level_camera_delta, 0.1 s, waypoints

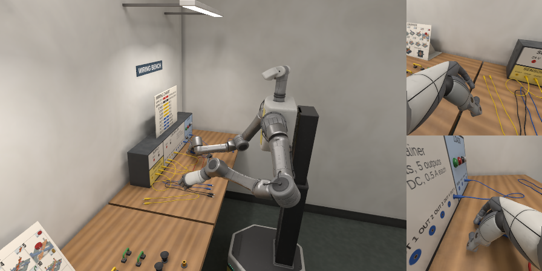R -103 914 1926, -54 80 26, 43 0 90, 12, tips 16 31 123, 18 71 124, 7 47 80, -11 43 71. L -68 749 1169, -21 80 56, 94 0 35, 12, tips 16 -31 122, 18 -71 123, 7 -47 80, -11 -43 71. Base. Camera 932, 1 37 93, 100 -2 0

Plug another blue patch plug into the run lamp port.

R500511501500499500501t500500500i500500500m500500499r500500499 L500500500500500500501t501500500i501500500m500499499r500500500 B500500500
